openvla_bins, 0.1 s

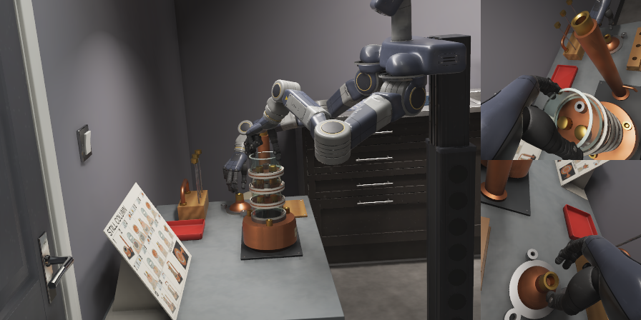R -5 110 2311, 6 97 21, -53 21 -82, 46, tips 15 16 124, 24 77 125, 6 77 125, -10 40 66, -21 39 59. L 76 -13 1879, 8 97 22, 74 9 -66, 93, tips 16 8 124, 24 -100 124, 6 -100 125, -11 -43 56, -22 -42 50. Base. Camera 753, -8 -97 -24

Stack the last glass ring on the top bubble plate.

128 128 128 128 128 128 121 128 128 128 128 128 128 128 128 128 128 128 128 128 128 128 128 129 129 128 128 128 208 128 128 128 128 128 128 128 128 128 128 128 128 128 128 128 128 128 128
